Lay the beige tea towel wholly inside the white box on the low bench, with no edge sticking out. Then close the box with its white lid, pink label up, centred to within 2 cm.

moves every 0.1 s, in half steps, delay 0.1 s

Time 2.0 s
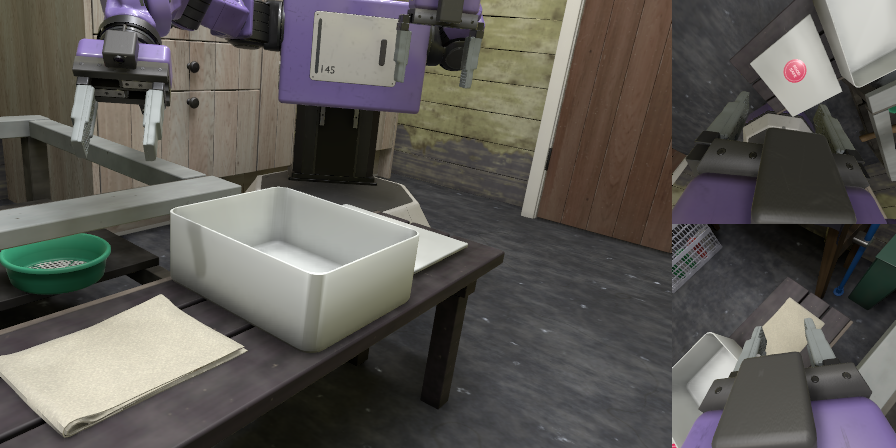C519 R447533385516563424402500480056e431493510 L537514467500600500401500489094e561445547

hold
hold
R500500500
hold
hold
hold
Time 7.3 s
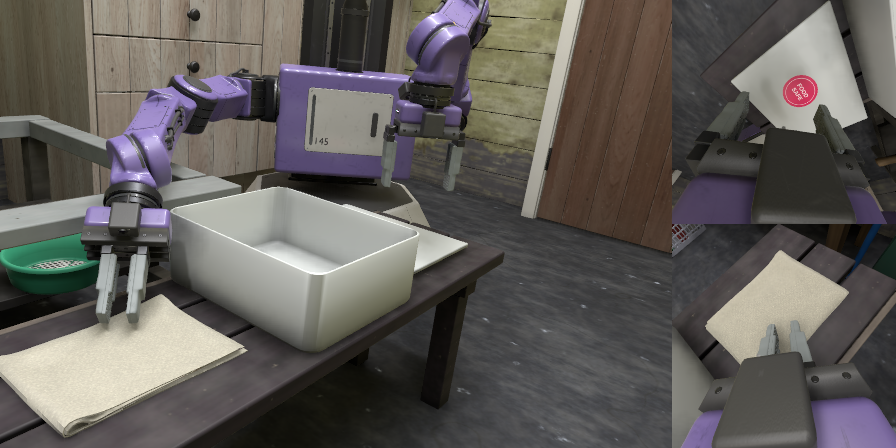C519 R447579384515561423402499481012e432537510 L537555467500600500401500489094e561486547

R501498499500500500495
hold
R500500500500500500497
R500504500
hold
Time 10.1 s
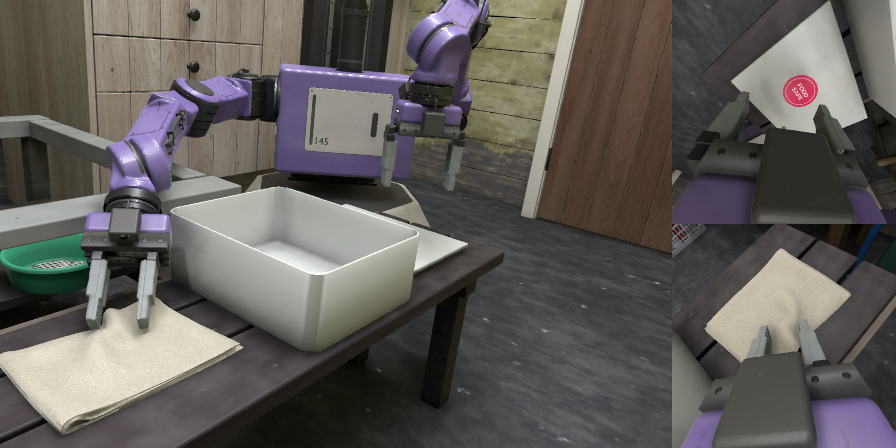C519 R447581384515561422402500481041e433539510 L537555467500600500401500489094e561486547

hold
R499508501501500501491
hold
R499510501501500501492
hold
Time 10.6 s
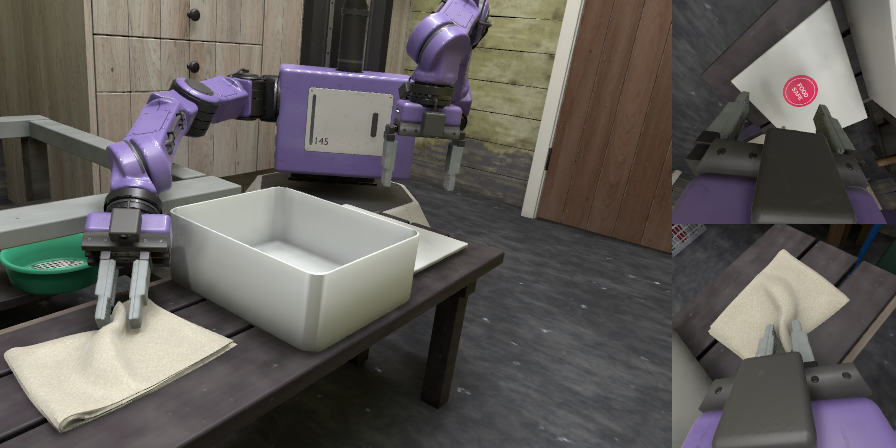C519 R447581384515561422402500481016e433538510 L537555467500600500401500489094e561486547

R499508501501500501493
hold
R499510501503500500497
hold
hold
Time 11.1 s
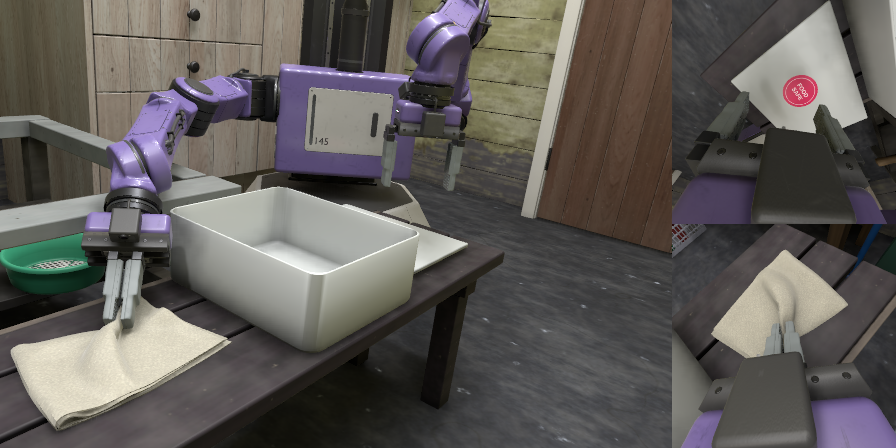C519 R447581384515561422402500480007e433538510 L537555467500600500401500489094e561486546

hold
R499508501501500501497
R499506501
R499498501
R499486501
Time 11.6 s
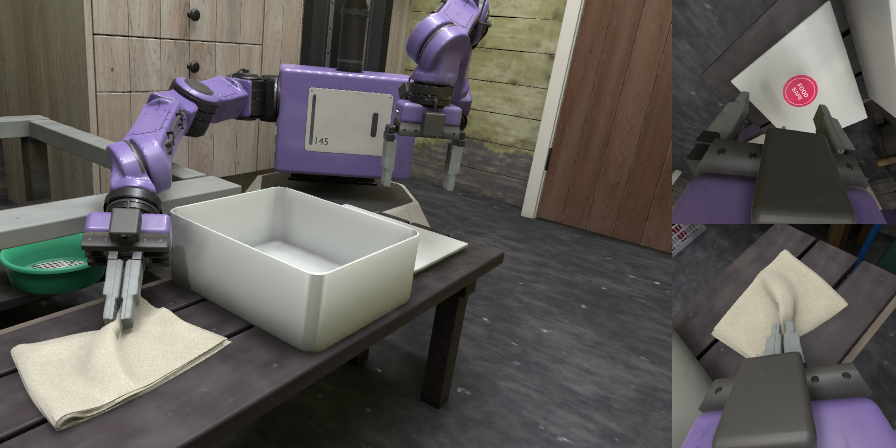C519 R447581384515561423402500480007e433538510 L537555467500600500401500489094e561486546

R499466501
R500444503503498500500
R500422506
R501408513506496500500
R504394521507494501500
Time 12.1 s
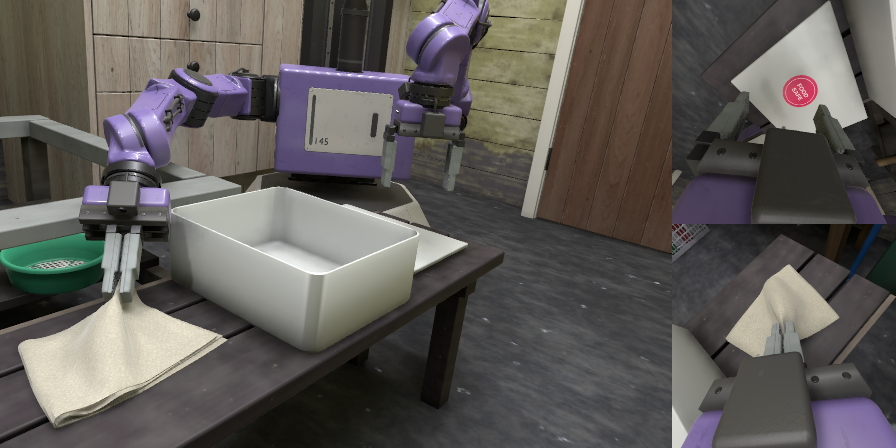C519 R447569385516563424402500479007e432532511 L537555467500600500401500489094e561486546

R507386530508492503500
R511382537508490503500
R514380545511490503500
R521380552513488504500
R525382557514488503500
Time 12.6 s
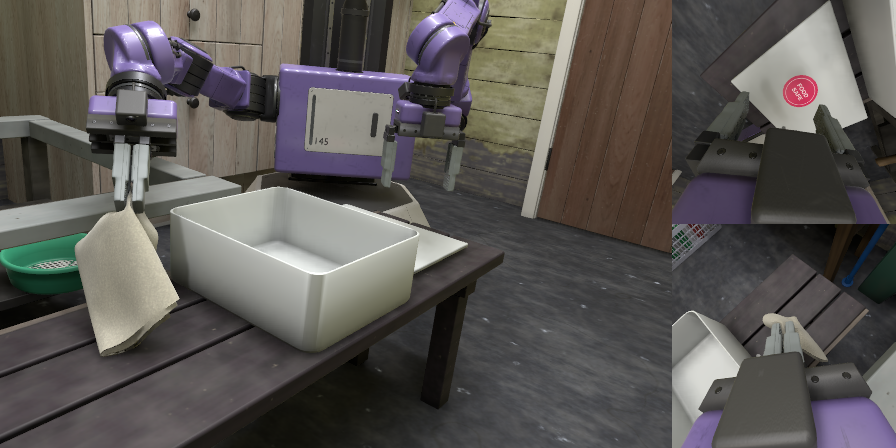C519 R449543393519568430404499473007e429518514 L537555467500600500401500489094e561486546

R527384558514488503500e508452517
R535394558514488503500e518458513
R551412557513488504500e521462513
R571436554511488506500
R591462551510490504500
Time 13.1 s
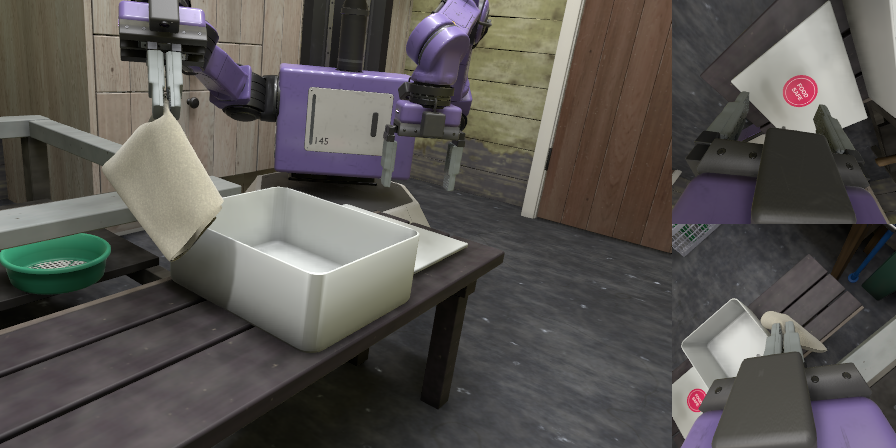C519 R458522405523575438407499464007e431508518 L537555467500600500401500489094e561486546

R605478551511490503500
R613488551511490503500
R612490550510490504500
R606494547510492504500
R592494541508492503500
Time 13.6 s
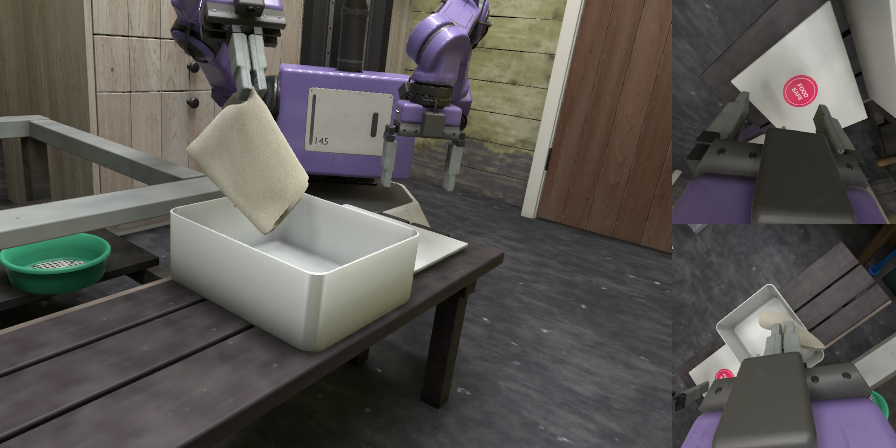C519 R481518416525580446409499458007e438502520 L537555467500600500401500489094e561486546

R569496530507494501500
R545498520504496501500
R523498508
hold
hold
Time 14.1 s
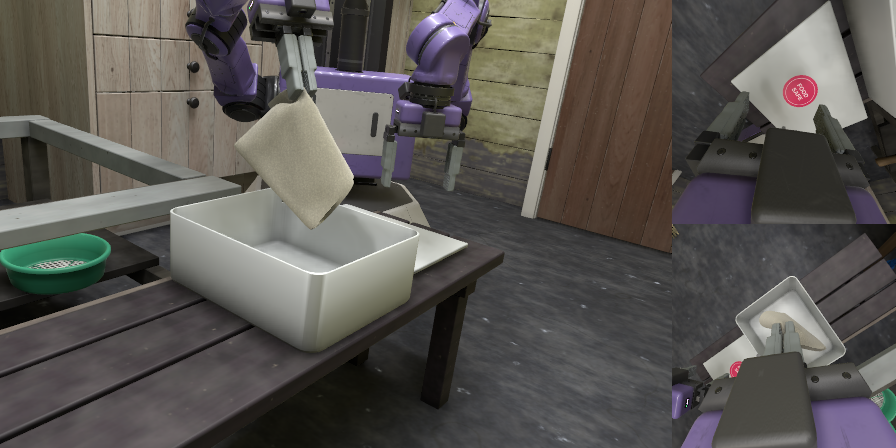C519 R491518420525582449410500456007e443500520 L537555467500600500401500489094e561486546

hold
hold
hold
hold
hold
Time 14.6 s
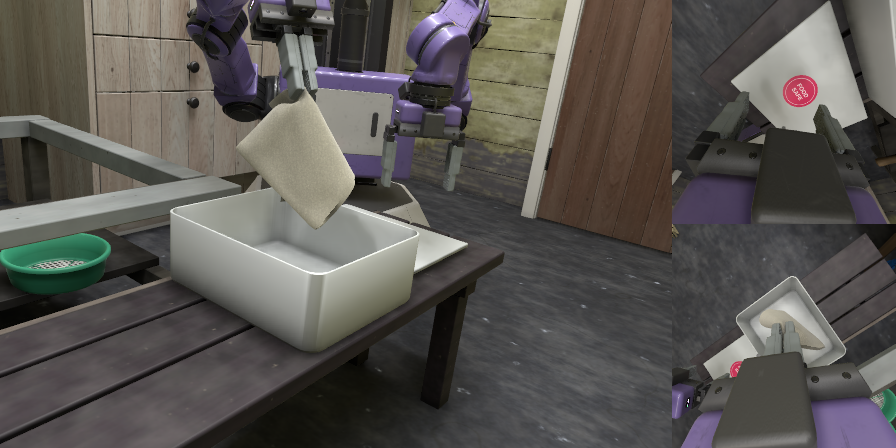C519 R491518420525582449410500456007e443500520 L537555467500600500401500489094e561486546

hold
hold
hold
hold
hold
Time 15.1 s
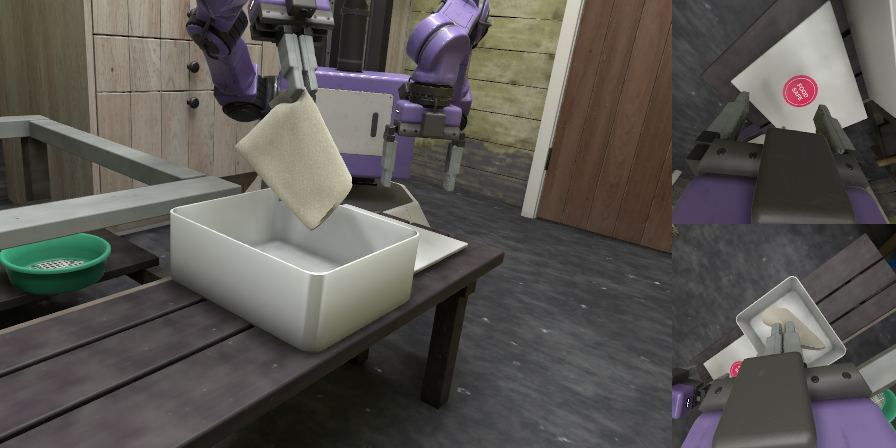C519 R491518420525582449410500456007e443500520 L537555467500600500401500489094e561486546

hold
hold
hold
hold
hold
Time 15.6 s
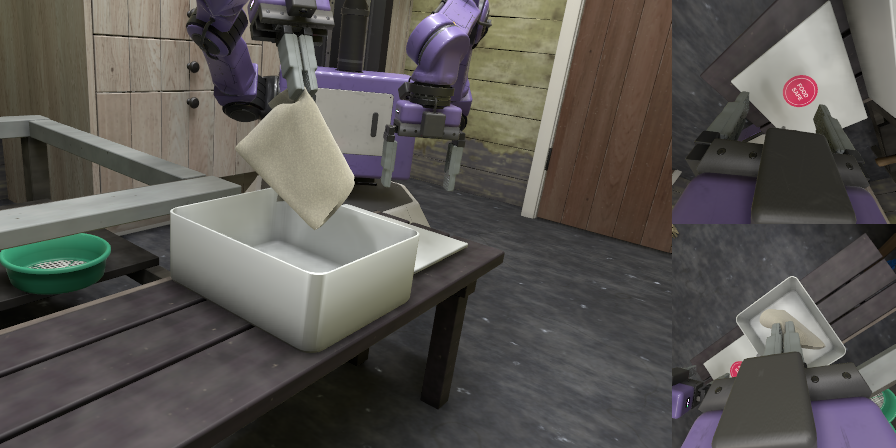C519 R491518420525582449410500456007e443500520 L537555467500600500401500489094e561486546

hold
hold
hold
hold
hold
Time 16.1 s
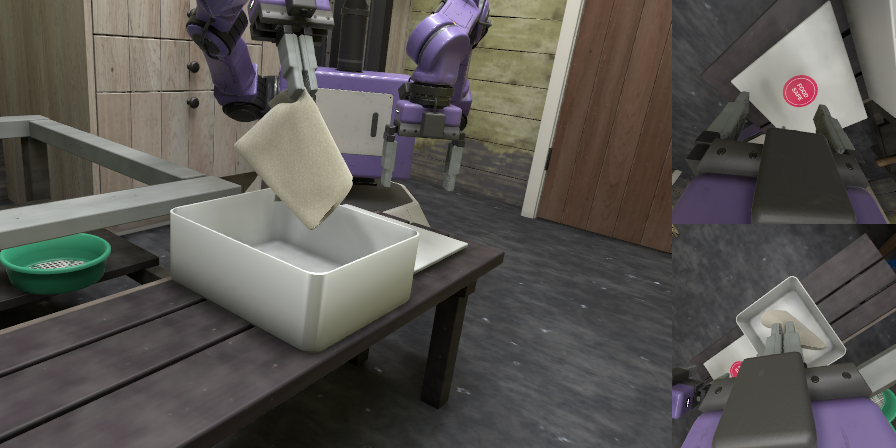C519 R491518420525582449410500456007e443500520 L537555467500600500401500489094e561486546

hold
hold
hold
hold
hold
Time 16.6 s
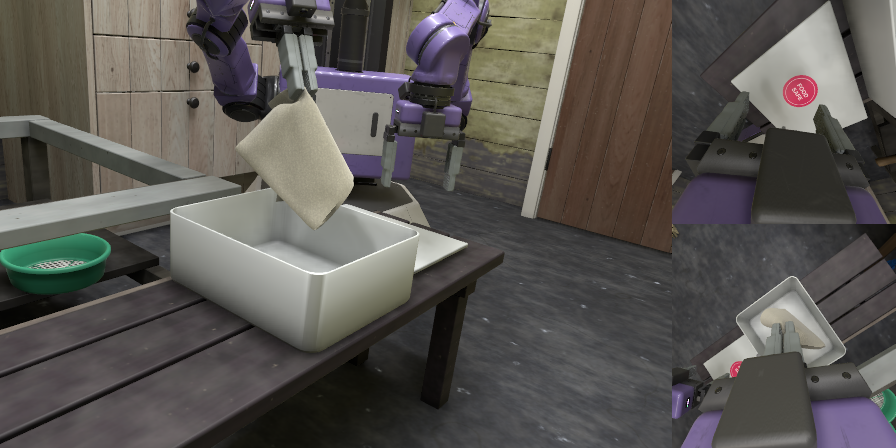C519 R491518420525582449410500456007e443500520 L537555467500600500401500489094e561486546

hold
hold
hold
hold
hold
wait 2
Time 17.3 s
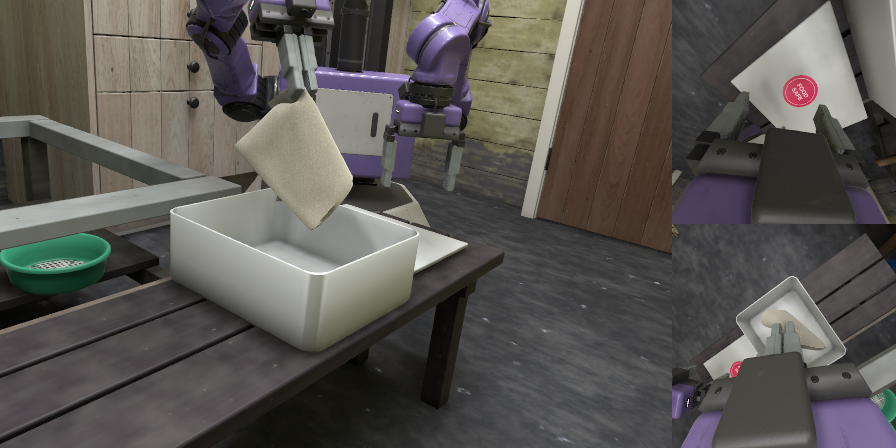C519 R491518420525582449410500456007e443500520 L537555467500600500401500489094e561486546

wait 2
R500516503501500501500e493508493
R500534503506500503500
R499566504511498506500
R497588506517498508500
R496606507520498508500
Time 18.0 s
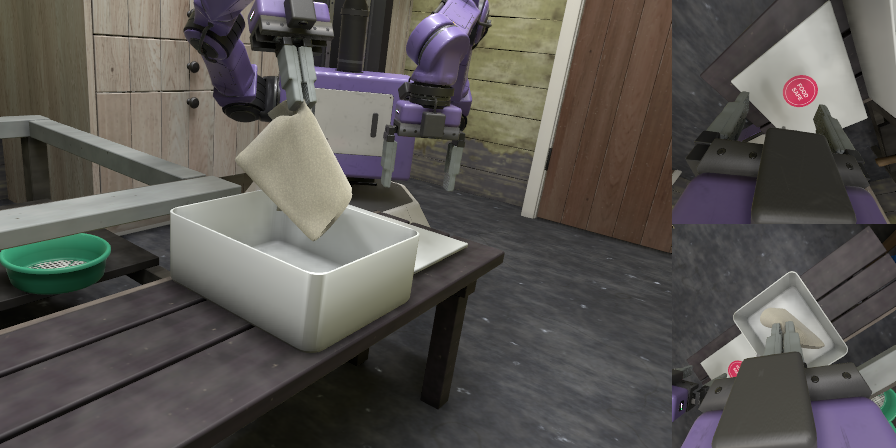C519 R491525421524585453411500455007e442503518 L537555467500600500401500489094e561486547

R496612507521500510500
R496612507521500510500
R497608508518500510500e504540479
R497602508516500507500
R496596510510500504500
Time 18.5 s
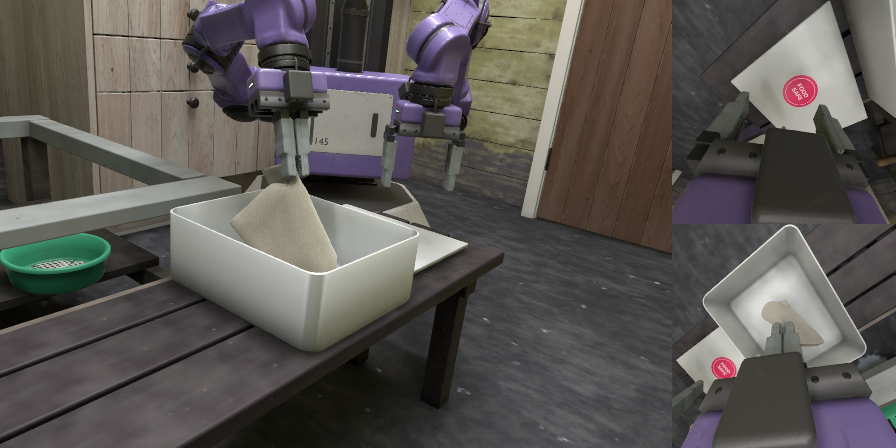C519 R491549422517592466411500455007e442511514 L537555467500600500401500489094e561486547

R494590511506500503500
R494586511501500501505
R497580511
R496572510500500500540
R497556506500500500540
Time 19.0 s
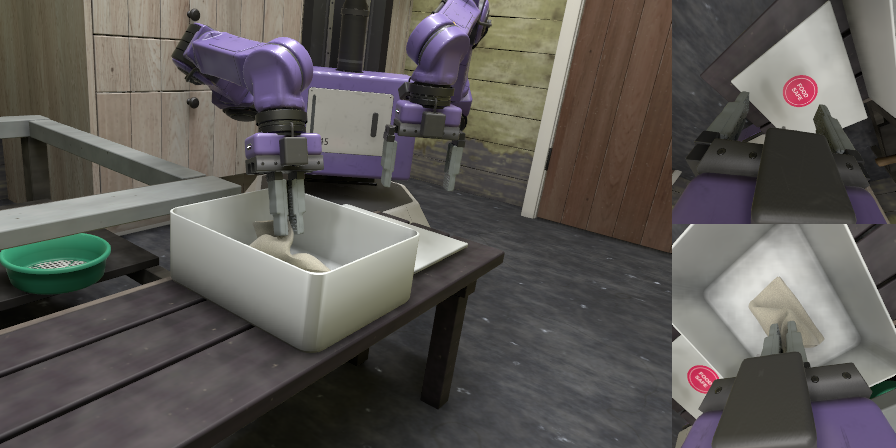C519 R490568425516594469411500455026e437515513 L537555467500600500401500489094e561486547

R497538503500500500519
R500520500
hold
hold
hold
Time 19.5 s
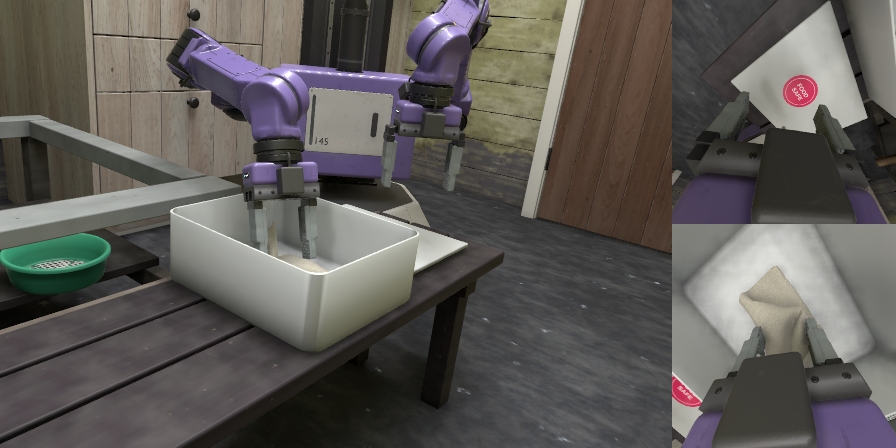C519 R489575425516594469411500455060e436516513 L537555467500600500401500489094e561486546

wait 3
R500486500 L504498501500508500497
R500466500e501494501 L510498504500520500494
R500434500e504484504 L521496510500538500500
R499410501500500500503e508474508 L530496513500554500496
R497396514501494501500e504464513 L540494514500568500500
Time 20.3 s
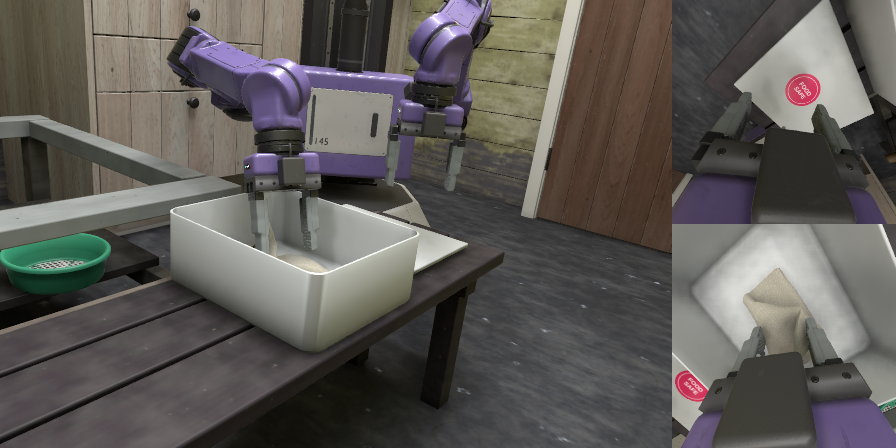C519 R489568425516594469411500455060e437514514 L539555468500600500400500503084e565485547

R496400530501486504505e493460518 L544494516500576500497
R490422561504472507500e463460525 L545494517500580500500
R483450591506458511504e436462533 L545494517500582500497
R476478620507446516500e411470541 L545494517500582500500
R475494639508438520503e404480545 L547494516501582499497
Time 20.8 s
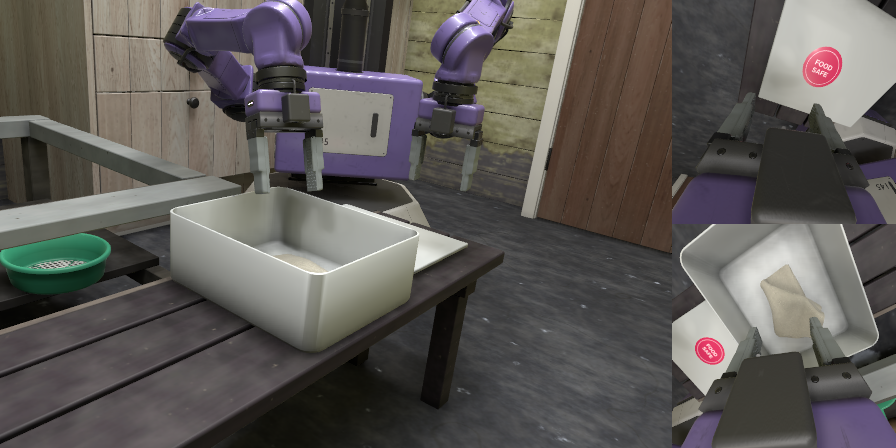C519 R487551436516595474420497440070e427505520 L549553471500600500418500558078e577483550

R473502648510432521500 L545494517501582499500
R472506650511432520500 L545494517501582499500
R472512641510436518500 L542502517500578500500
R473524629510442518500e438508537 L540512514500570500500
R480546599508454514500 L531536511500554500500
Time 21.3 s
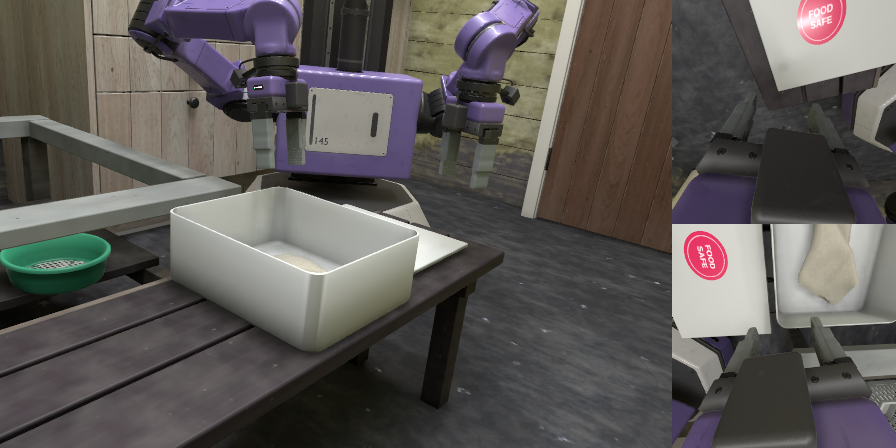C519 R481551467512598485458491409073e409504530 L559553475500600500467500594075e590484552

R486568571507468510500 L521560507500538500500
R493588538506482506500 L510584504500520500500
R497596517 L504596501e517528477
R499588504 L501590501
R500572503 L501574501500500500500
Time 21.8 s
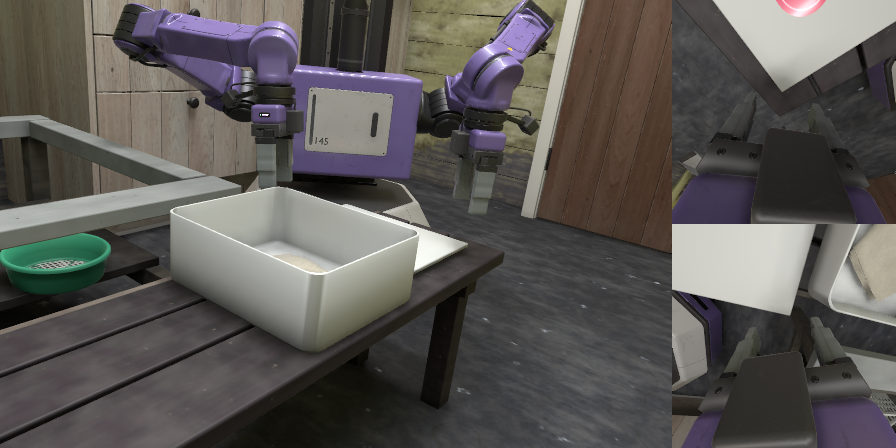C519 R479567479508599491477493403073e404510530 L562568476500600500489500599075e596490549

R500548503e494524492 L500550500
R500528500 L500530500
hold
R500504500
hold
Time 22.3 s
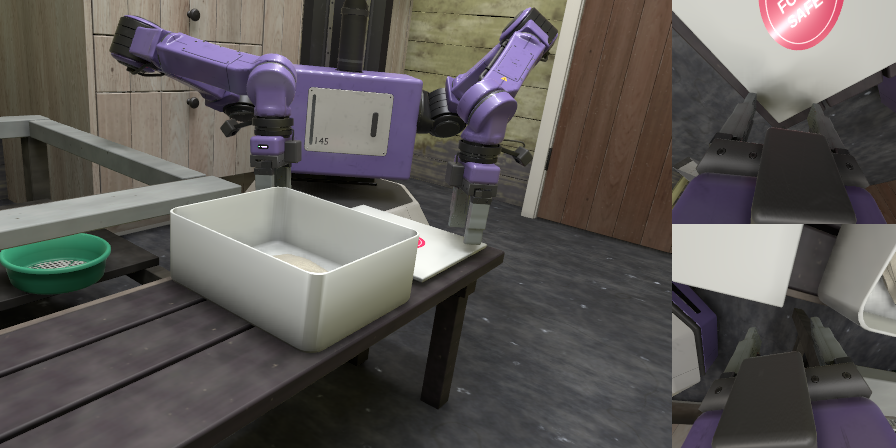C519 R479576479508599491477493403073e404513529 L562577476500600500489500599075e596491547

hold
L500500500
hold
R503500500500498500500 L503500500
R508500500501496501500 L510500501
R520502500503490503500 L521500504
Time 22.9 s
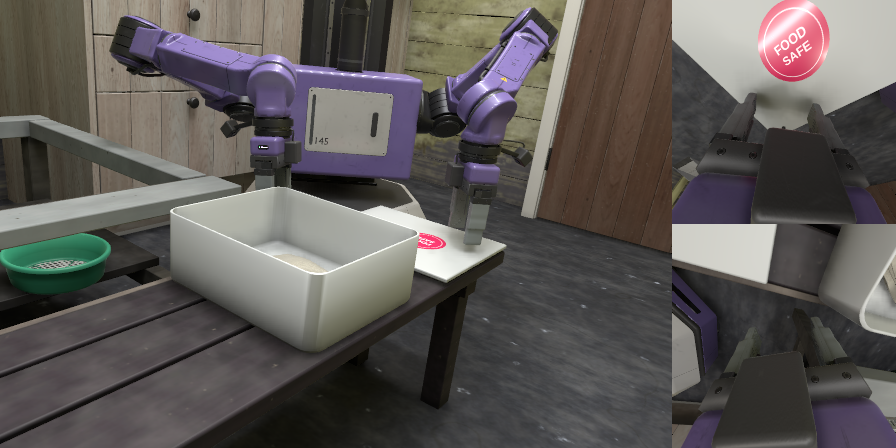C519 R479576479508599491477493403073e404513529 L562577476500600500489500599075e596491547

R535502501504482504500 L535500507
R549504501506474506500 L547500507
R558502501506468508500 L555500510
R561504501507468510500 L559500511
R559502500506470508500 L557500511
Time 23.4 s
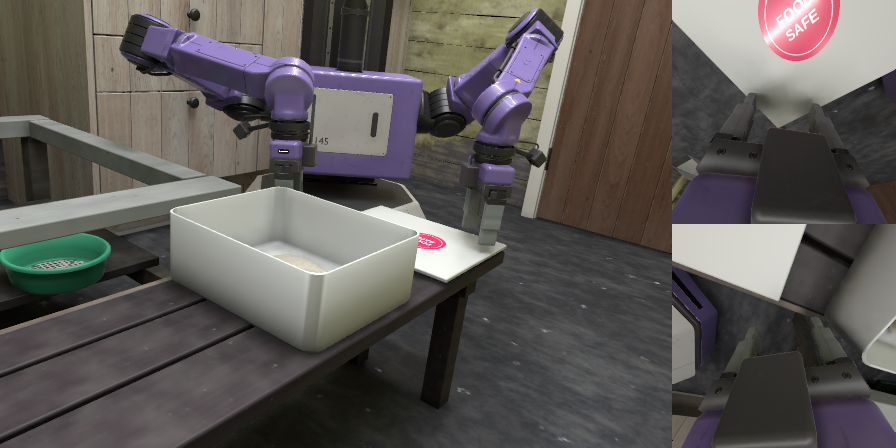C519 R488577479505600496494496400073e414511522 L571577478500600500489500599075e602492551

R551502500504474507500e554506472 L549500510
R537502500504480504500e540508480 L535500507
R523502500503486503500 L524500504
hold
hold
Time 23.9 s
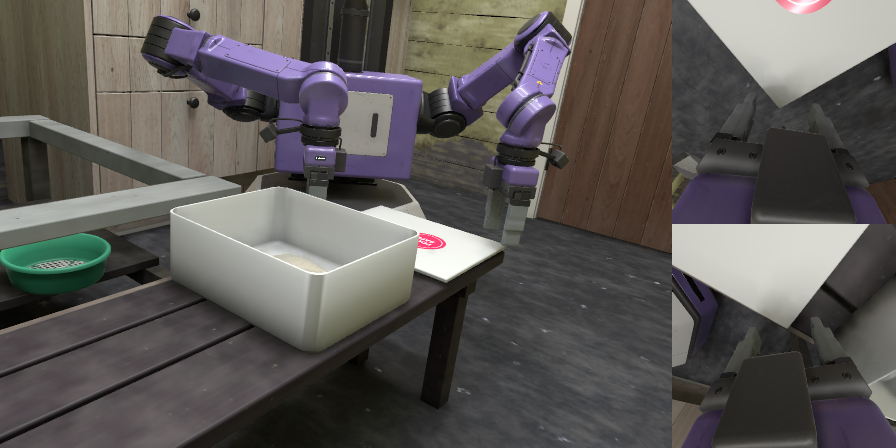C519 R497577479501600500511500401073e423512518 L580577480500600500489500599075e606492554

R501500501 L500498500
hold
hold
R500510497 L499510499
R500520494500500503500 L499520496
R500528494 L500528497
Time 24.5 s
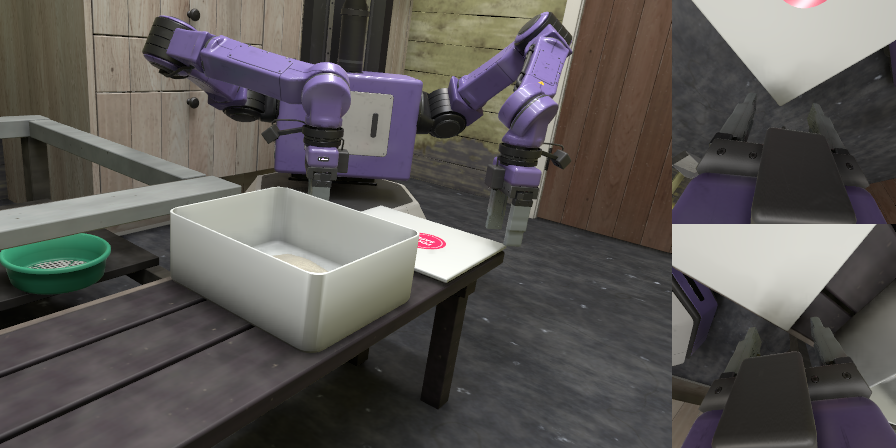C519 R497578479500600500511500401073e423512518 L580578479500600500489500599075e606493553

R500526497 L501526499
R500520500 L500520500
R500516500 L500516500
hold
R500504500 L500504500
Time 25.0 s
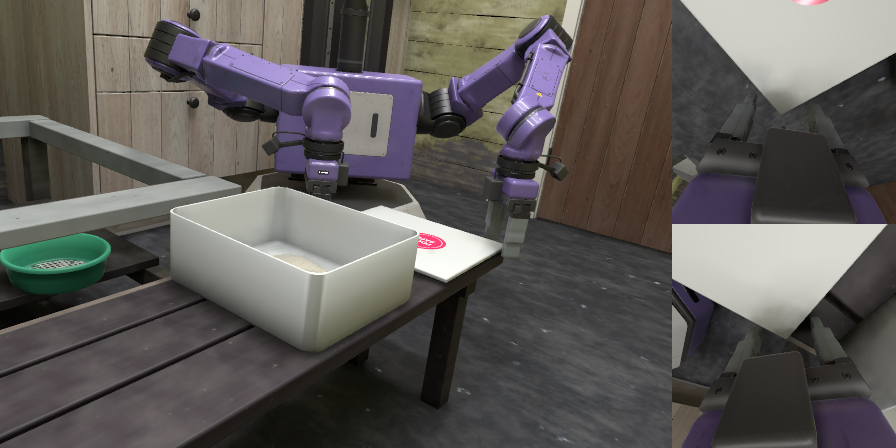C519 R497583479499600500511500401073e424514517 L580583479500600500489500599075e606494552

hold
hold
R500500500500500500460 L500500500500500500460
R500500500500500500460 L500500500500500500460
R500500500500500500460 L500500500500500500460
R504500501499500499490 L493500501499500501490
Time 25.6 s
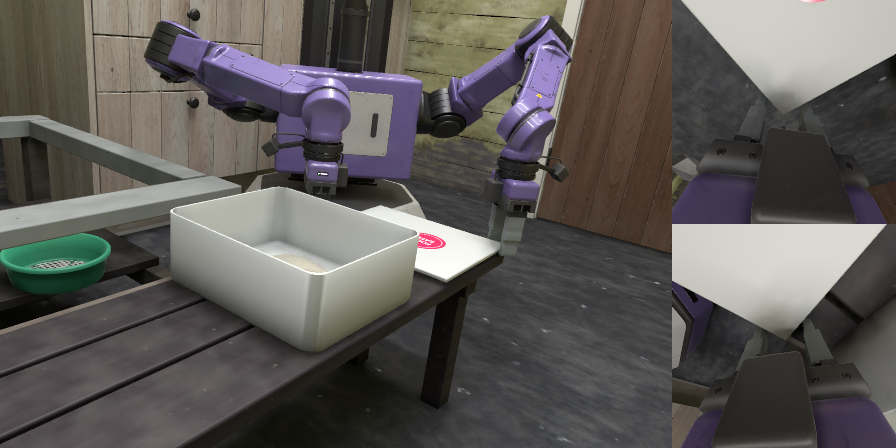C519 R496583479499600500511500401047e424514517 L581583479501600500489500599043e606494552

R507494501500500497490 L490494501500502503490
R508486503500500497490 L489486500500502503490
R511470503500500497490 L489470500500500503490e504496507
R511452503500500497490 L489452500
R511430503e501476510 L489432500
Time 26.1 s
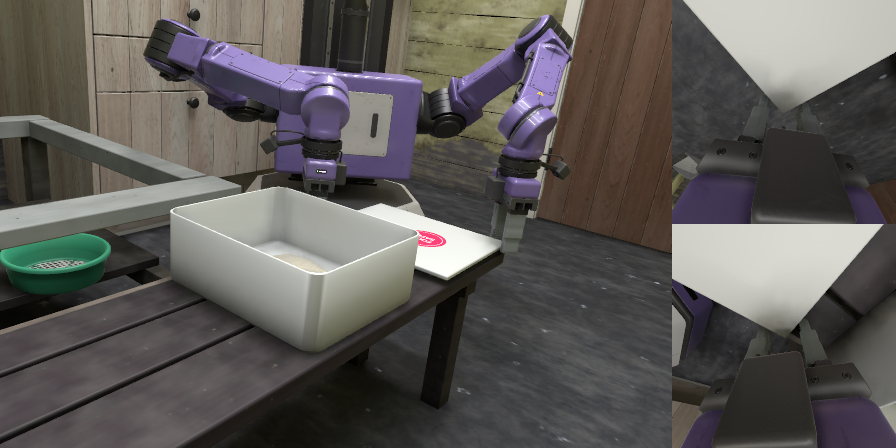C519 R496581479498600500511500401044e424512518 L582580479502600500489500599041e606493553

R510412501e501470513 L489414500
R507400501e500466517 L484402499
R503396500e504460518 L480396497
R489404492e497466520 L466404489
R470420482e487478518 L448420479
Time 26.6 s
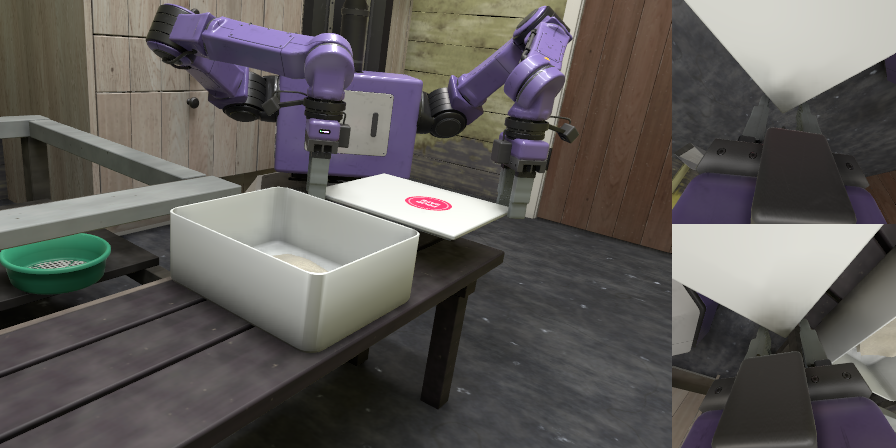C519 R495562478498600500511500401043e424504522 L581561479502600500488500599041e604488557

R445446467 L424448466
R424470458 L401472455
R408488450 L385488448
R398496446e452524511 L377496445
R397498445e455528508 L376498443
